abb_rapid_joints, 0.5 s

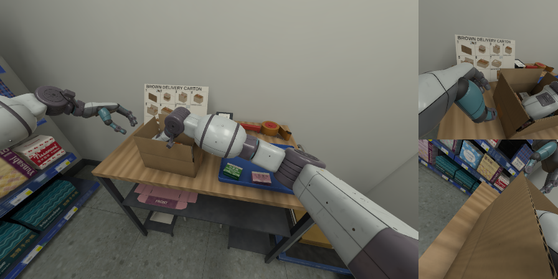R joints 93 15 -69 91 64 -68 -7, 724 188 39, 7 -7 -100, 29 96 -4, 47, tips 22 24 153, 30 91 155, 6 91 154. L joints 108 66 -80 84 123 -51 4, 804 347 181, -16 -62 -77, -97 25 0, 55, tips 22 -21 153, 29 -96 154, 5 -96 154. Torso joints 430. Base. Camera 226 -5 536, 79 -4 -62, -6 -100 0
T_ROB_R: MoveAbsJ [92.8,15.3,-69.2,90.9,64.4,-68.2,-6.5], vmax, fine, tool0;
T_ROB_R: g_MoveTo 46.9;
T_ROB_R: Set_thumb [21.7,24.1,153.1];
T_ROB_R: Set_index [30.0,91.4,154.6];
T_ROB_R: Set_middle [6.1,91.5,154.5];
T_ROB_L: MoveAbsJ [108.0,65.7,-80.2,84.2,123.3,-51.0,3.8], vmax, fine, tool0;
T_ROB_L: g_MoveTo 54.7;
T_ROB_L: Set_thumb [21.6,-20.6,153.0];
T_ROB_L: Set_index [29.5,-95.5,154.3];
T_ROB_L: Set_middle [5.5,-95.8,154.1];
Set_torso [429.9];
Set_base [0.0,0.0,0.0];

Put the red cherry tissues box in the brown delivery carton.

T_ROB_R: MoveAbsJ [92.8,15.3,-69.2,90.9,64.2,-68.0,-6.6], vmax, fine, tool0;
T_ROB_R: g_MoveTo 32.0;
T_ROB_R: Set_thumb [21.7,30.0,152.1];
T_ROB_R: Set_index [30.0,87.3,153.6];
T_ROB_R: Set_middle [6.1,89.4,153.5];
T_ROB_L: MoveAbsJ [108.1,65.7,-80.2,84.2,123.3,-51.1,3.8], vmax, fine, tool0;
T_ROB_L: g_MoveTo 54.5;
T_ROB_L: Set_thumb [21.8,-20.5,153.0];
T_ROB_L: Set_index [29.5,-95.0,154.1];
T_ROB_L: Set_middle [5.5,-95.9,154.1];
Set_base [-0.2,0.1,0.0];
